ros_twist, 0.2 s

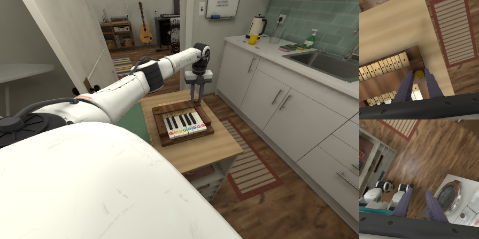R 310 -290 1075, 0 0 -100, -1 -100 0, 40. L 604 458 900, 0 0 -100, 82 -57 0, 32. Base. Head 48 44. Camera 125 61 1346, 48 53 -70, 75 -67 0

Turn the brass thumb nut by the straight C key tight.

right_twist: {linear: {x: 0.000, y: 0.000, z: 0.000}, angular: {x: 0.00, y: 0.00, z: 0.00}}
right_gripper: {position: 0.040}
left_twist: {linear: {x: 0.000, y: 0.000, z: 0.000}, angular: {x: -0.01, y: 0.00, z: 1.99}}
left_gripper: {position: 0.032}
cmd_vel: {linear: {x: 0.000, y: 0.000}, angular: {z: 0.00}}
head: {pan: 0.00, tilt: 0.00}
